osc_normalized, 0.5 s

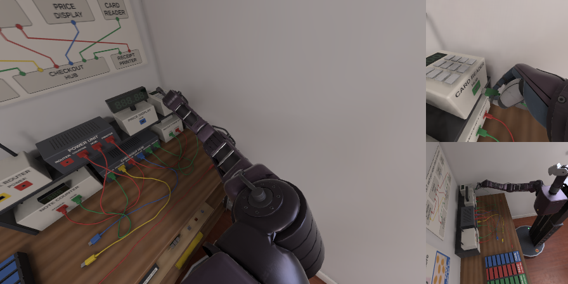R 660 -469 215, 64 0 -77, -1 -100 -1, 5, tips 12 27 104, 13 51 105, 5 38 53, -8 36 47, -18 35 43. Base. Head -52 45. Camera 101 -68 623, 43 -56 -71, -79 -61 0

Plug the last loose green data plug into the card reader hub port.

[0.057, -0.003, 0.023, 0.014, 0.083, -0.063, 1.00, 0.008, 0.000, 0.000, 0.000, 0.000, 0.000, 0.000, 0.000, 0.000, 0.000, 0.000, 0.000, 0.000, 0.000, 0.000, 0.000, 0.000, 0.000, 0.000, 0.000]
